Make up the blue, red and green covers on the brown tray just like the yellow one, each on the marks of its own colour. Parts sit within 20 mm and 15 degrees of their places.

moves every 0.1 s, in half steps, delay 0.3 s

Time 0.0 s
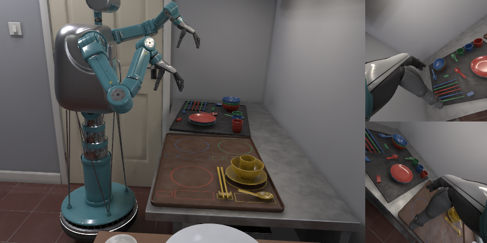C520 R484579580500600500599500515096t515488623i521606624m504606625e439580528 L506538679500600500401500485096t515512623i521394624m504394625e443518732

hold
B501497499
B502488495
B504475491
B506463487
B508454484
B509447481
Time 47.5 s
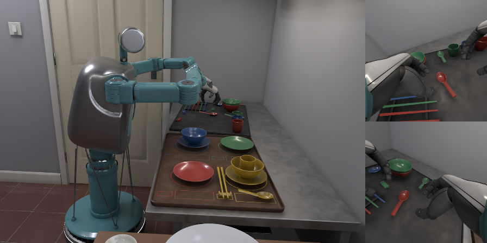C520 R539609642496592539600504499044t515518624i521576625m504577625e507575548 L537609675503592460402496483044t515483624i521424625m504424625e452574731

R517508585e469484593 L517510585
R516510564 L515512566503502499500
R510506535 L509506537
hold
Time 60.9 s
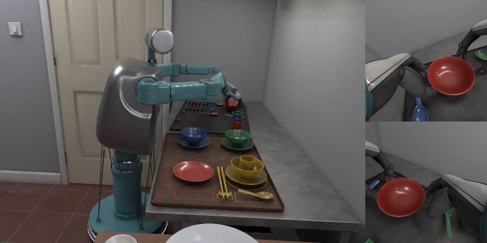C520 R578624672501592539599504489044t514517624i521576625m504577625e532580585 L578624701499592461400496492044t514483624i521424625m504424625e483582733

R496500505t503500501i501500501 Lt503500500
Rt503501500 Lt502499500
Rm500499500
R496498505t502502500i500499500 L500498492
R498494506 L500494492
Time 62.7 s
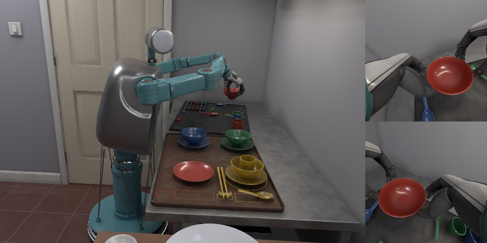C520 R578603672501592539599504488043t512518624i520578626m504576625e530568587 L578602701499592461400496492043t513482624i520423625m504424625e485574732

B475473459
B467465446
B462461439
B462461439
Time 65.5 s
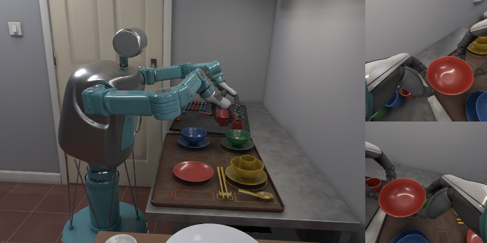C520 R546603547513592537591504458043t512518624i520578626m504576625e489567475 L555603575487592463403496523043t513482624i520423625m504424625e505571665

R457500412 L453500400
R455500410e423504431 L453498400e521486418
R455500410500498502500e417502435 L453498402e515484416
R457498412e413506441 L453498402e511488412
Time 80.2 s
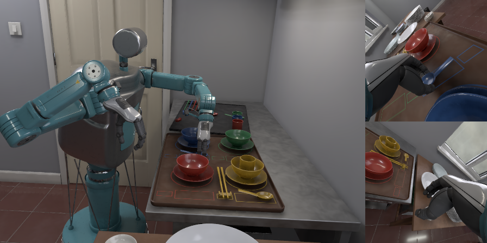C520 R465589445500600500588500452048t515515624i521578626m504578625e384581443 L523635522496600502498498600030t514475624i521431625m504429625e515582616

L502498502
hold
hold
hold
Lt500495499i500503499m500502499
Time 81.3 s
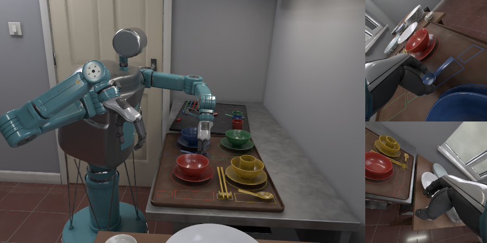C520 R465589445500600500588500452048t515515624i521578626m504578625e384581443 L523634522496600502498498600032t515476625i521430626m505429625e515582616

Lm500495500
Li500496500
hold
hold
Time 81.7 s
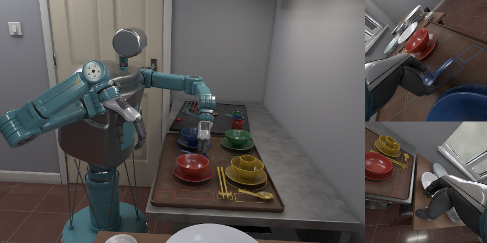C520 R465589445500600500588500452048t515515624i521578626m504578625e384581443 L523634522496600502498498600039t515479625i521426626m505425625e515582616

Lm499500500
L500484500
L500454500500498498500
L502426510500492498500t500494500i500506500m500505500
L504408524498484500500
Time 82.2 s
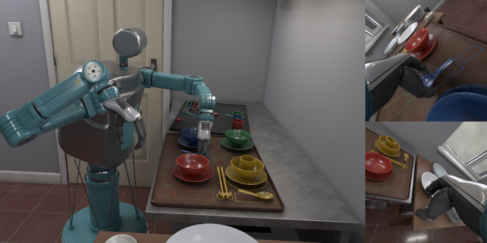C520 R465589445500600500588500452048t515515624i521578626m504578625e384581443 L523634522496600502498498600048t515485625i521422626m505422625e515582616

L509412548498480500500i500506500m500505500e503440552
L511430574500478500500t500495500i500505500m500505500
L515456594502478500500t500496500m500505500
L517478604500478500500t500497499i500503499m500501499
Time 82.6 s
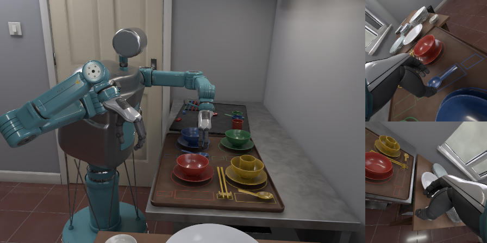C520 R465589444500600500588500452048t515515624i521578626m504578625e384581443 L524621525497600501492499600041t515481625i521426626m504425625e515574620

L519494608500478500500t500499500i500501500m500502500
L517500610500478500500t500497499i500503499e475496602
L517500610502478500500t500493499i500505499m500503500e467494600
L517500610502478500500t500499500i500499500m500501500e461500596
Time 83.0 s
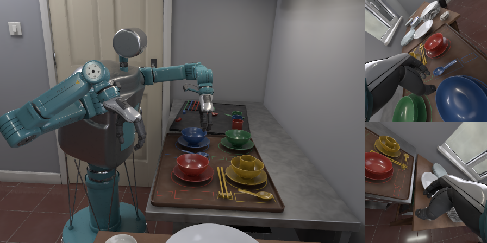C520 R465589445500600500588500452048t515515624i521578626m504578625e384581443 L527610543498600500476499597031t515476624i521431625m504430625e514567638

L517500608502478500500i500498501e457504588
L519500608500478500500m500499500e451506585
L519500608500480500500e445510583
L517500610502480500500e441510577
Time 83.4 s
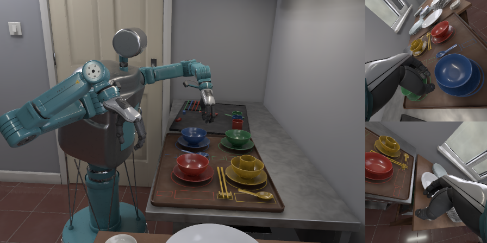C520 R465589445500600500588500452048t515515624i521578626m504578625e384581443 L530610567498600500460500592024t515472624i521434625m504432625e508567660

L517500610502478500500t500501500e437510571
L517500610502478500500e437510561
L517500608500478500500e435514557
L517502608500478500500e435510549
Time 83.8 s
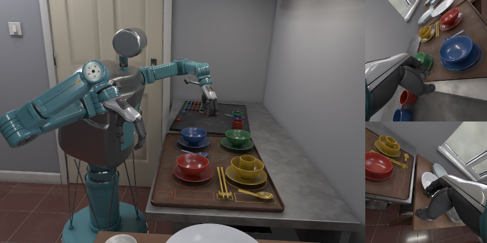C520 R465589445500600500588500452048t515515624i521578626m504578625e384581443 L534610590499600499447500584028t515475624i521431626m504431625e496569678

L519502610502478500500
L517498610502478500500
L517500610502478500500
L519500608502478500500
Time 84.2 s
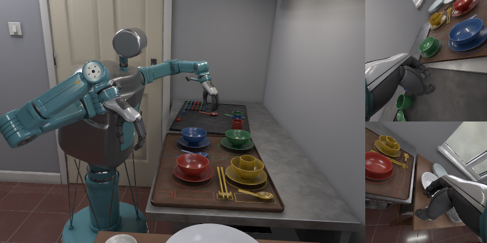C520 R465589445500600500588500452048t515515624i521578626m504578625e384581443 L538610613499600499433500575029t515475624i521431626m504431625e482571691

L519502608502478500500
L519500608500478498500
L519504610500478498500
L517508610502478500500
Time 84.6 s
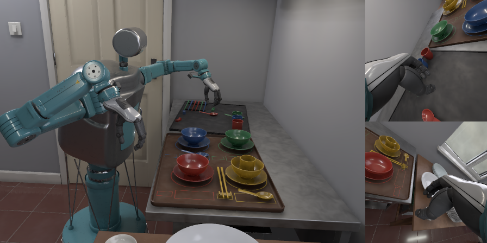C520 R465589445500600500588500452048t515515624i521578626m504578625e384580443 L542610637499600499422500563029t515475624i521431626m504431625e469573697

L517514608502478500500
L517522606502478500500
L517534600502478498500
L515548590502478498500
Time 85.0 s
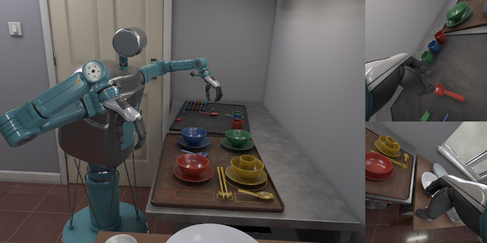C520 R465589445500600500588500452048t515515624i521578626m504578625e384580443 L546611660500600499413500549029t515475624i521431626m504431625e461575700

L511558568502480500500
L506562542500484500500
L504548518500490500500
L500524506
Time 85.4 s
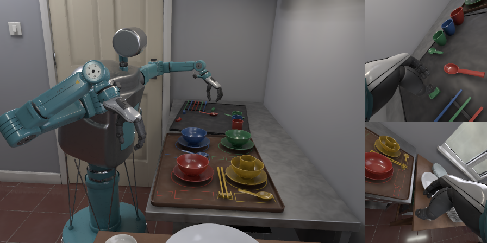C520 R465589445500600500588500452048t515515624i521578626m504578625e384580443 L549618681500600500406500535029t515475624i521431626m504431625e457576701

hold
hold
hold
L502514498502498500500
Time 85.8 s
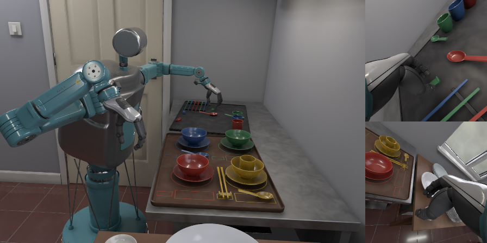C520 R465589445500600500588500452048t515515624i521578626m504578625e384580443 L550628687500600500404500527029t515475624i521431626m504431625e456577701

L502528498
L502530500500498500500
L500524500t500498500i500504500m500503500
L500516500t500492500i500510500m500508500
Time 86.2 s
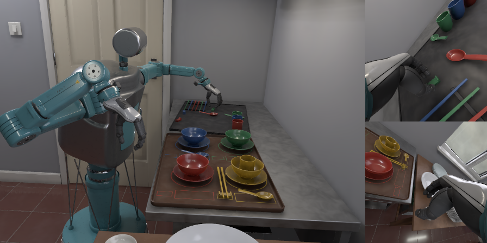C520 R465589445500600500588500452048t515515624i521578626m504578625e384580443 L550630687500600501404500526029t515475624i521431626m504431625e456577701

L500508500t500489500i500506500m500511500
Li500507499m500505500
Lt500502500i500503499m500502500
Lt500498499i500505499m500501499
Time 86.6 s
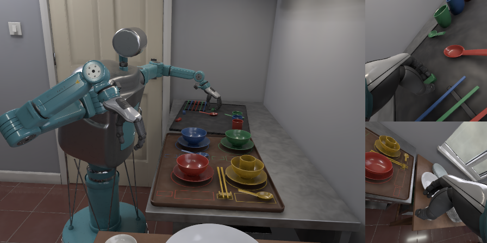C520 R465589445500600500588500452048t515515624i521578626m504578625e384580443 L550634687500600500403500526020t515471624i521437626m504436625e457577701

Lt501494497i500507498m500503498
L500496500t501489497i499507498m500503498
L500486500
L500462500i499507498
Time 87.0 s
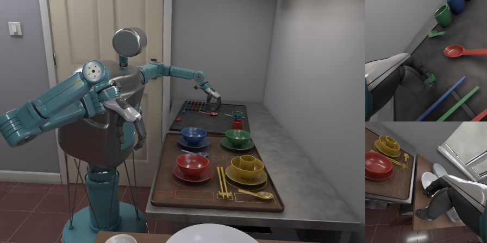C520 R465589445500600500588500452048t515515624i521578626m504578625e384580443 L550634687500600500403500526015t515470624i521440626m504439625e457577701

L500448500
L500462500
hold
hold
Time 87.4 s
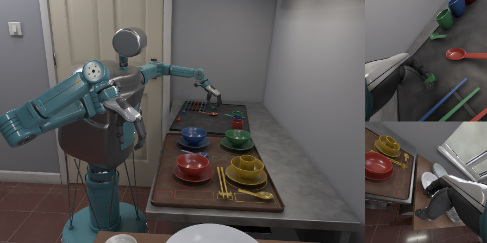C520 R465589445500600500588500452048t515515624i521578626m504578625e384580443 L550629687500600500403500526014t515468624i521440626m504439625e456577701

hold
hold
L500474484500506500500
L498450464500514500500
L495446436500520500500
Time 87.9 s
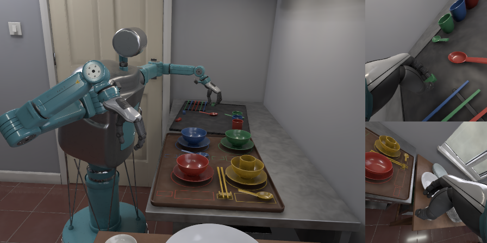C520 R465589445500600500588500452048t515515624i521578626m504578625e384580443 L550626687500600500403500526014t515468624i521440626m504439625e456576701

L495458412500522500500
L495470398500522500500
L495480394500522500500
L495488392500524500500
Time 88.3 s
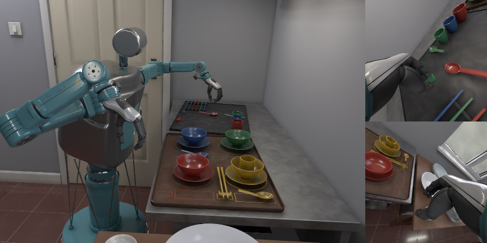C520 R465589445500600500588500452048t515515624i521578626m504578625e384580443 L550617677500600500407500536014t515468624i521440626m504439625e457576701

L495494392500524500500
L495498392498524500500
L493498392498524500500e550492479
L493500392500522500500
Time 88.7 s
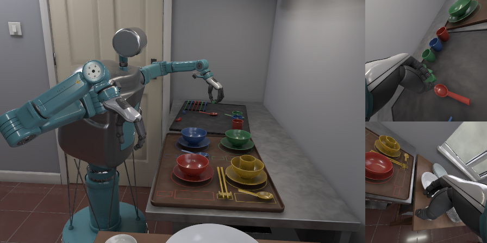C520 R465589445500600500588500452048t515515624i521578626m504578625e384580443 L549613654501600501414500551014t515468624i521440626m504439625e464575699

L495500392500522500500
L495500392498524500500
L495500390498524500500
L493500390500524500500
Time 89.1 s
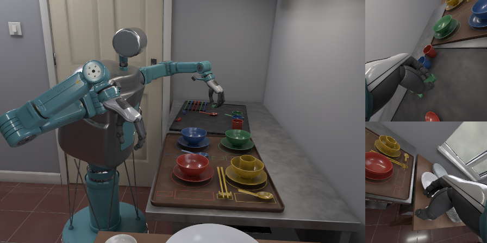C520 R465589445500600500588500452048t515515624i521578626m504578625e384581443 L547613631501600501424500565014t515468624i521440626m504439625e474574695

L495500392500522500500e563492447
L495500394498522500500e561492441
L495500392498524500500e557494439
L495500392498524500500
